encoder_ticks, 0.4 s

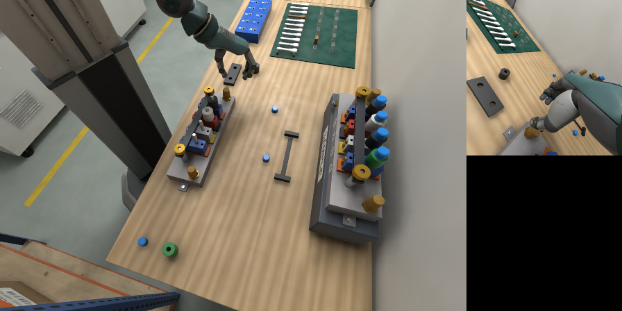R joints -42 69 131 -57 0, 315 254 100, 0 0 -100, 74 68 0, 42, tips 16 18 124, 22 75 125, 4 75 125. Torso joints 884. Base. Camera 679 -115 524, -37 34 -86, 73 68 -5
1565,2833,3537,1400,2047,42,16,18,124,22,75,125,4,75,125,884,0,0,2048

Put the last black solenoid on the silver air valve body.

1432,2871,3408,1489,2049,42,16,18,124,21,76,125,4,75,125,884,0,0,2048
